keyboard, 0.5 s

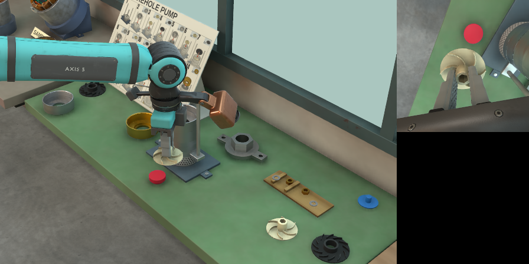R -73 849 1159, 0 100 0, 18 0 98, 18. Camera 1779, 0 57 82, 100 0 0

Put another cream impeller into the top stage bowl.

> d13 r67 w83 e5 x6
